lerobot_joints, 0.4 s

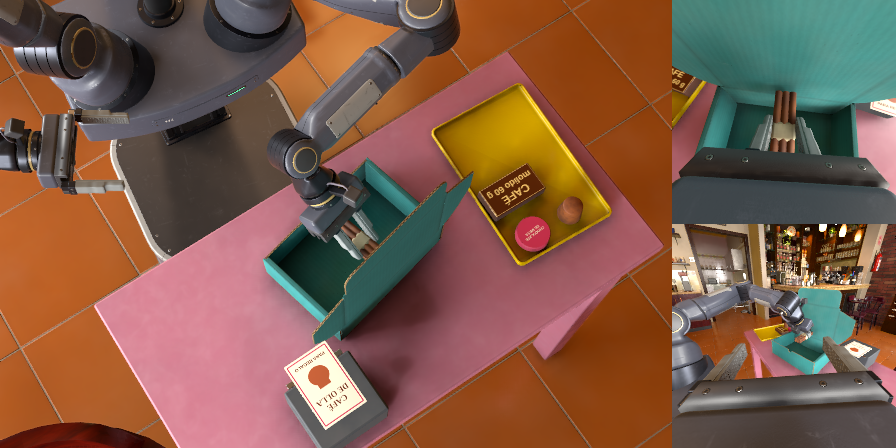R joints 41 -2 0 135 65 85 31, 321 -178 290, 43 90 -7, 90 -42 9, 110. L joints 23 67 69 100 64 -89 95, 584 124 126, 59 26 -77, 39 -92 -1, 32. Torso joints 581. Base. Camera 1080 -129 1813, -31 13 -94, 44 90 -2
{"right_j1.pos": 41.0, "right_j2.pos": -1.6, "right_j3.pos": -0.3, "right_j4.pos": 134.8, "right_j5.pos": 64.6, "right_j6.pos": 84.5, "right_j7.pos": 31.0, "right_grip.pos": 100, "left_j1.pos": 23.1, "left_j2.pos": 67.2, "left_j3.pos": 69.3, "left_j4.pos": 100.3, "left_j5.pos": 63.5, "left_j6.pos": -89.4, "left_j7.pos": 94.9, "left_grip.pos": 29, "t1.pos": 581.3, "forward.pos": 0.0, "left.pos": 0.0, "turn_left.pos": 0.0}

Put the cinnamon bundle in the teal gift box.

{"right_j1.pos": 41.0, "right_j2.pos": -1.7, "right_j3.pos": -0.3, "right_j4.pos": 134.8, "right_j5.pos": 64.5, "right_j6.pos": 84.6, "right_j7.pos": 31.0, "right_grip.pos": 100, "left_j1.pos": 22.1, "left_j2.pos": 69.0, "left_j3.pos": 68.1, "left_j4.pos": 98.6, "left_j5.pos": 62.1, "left_j6.pos": -87.0, "left_j7.pos": 93.7, "left_grip.pos": 28, "t1.pos": 581.4, "forward.pos": 0.0, "left.pos": 0.0, "turn_left.pos": 0.0}
